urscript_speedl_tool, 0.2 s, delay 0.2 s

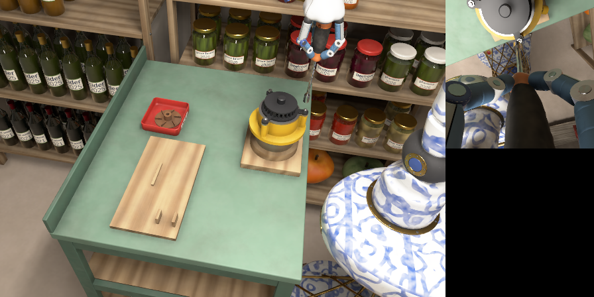R 236 530 806, 5 100 -2, 88 -3 47, 18, tips 0 -15 145, 17 9 145, -16 9 145. Base. Camera 879, 2 73 68, 100 -3 0

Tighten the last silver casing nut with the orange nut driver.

speedl(in_tool([0.061, 0.015, -0.002, 0.01, 0.06, -1.97]), a=5)
rq_move(249)
set_thumb([0.000, 0.000, 0.000])
set_index([0.000, 0.000, 0.000])
set_middle([0.000, 0.000, 0.000])
set_base([0.000, 0.000, 0.00])
